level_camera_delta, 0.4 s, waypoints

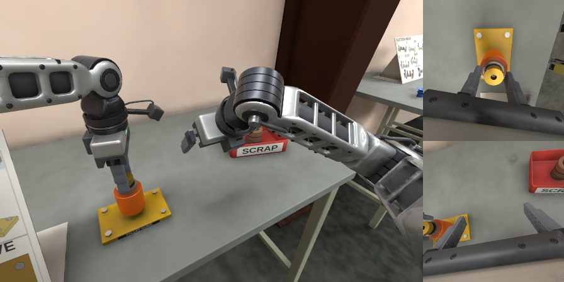R -3 249 400, -32 72 62, 89 0 46, 110. L -182 297 331, 0 100 0, 26 0 -96, 44. Base. Camera 414, 0 53 85, 100 0 0

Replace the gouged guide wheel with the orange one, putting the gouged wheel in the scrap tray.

R500500500 L500500500500489500460 B500500500
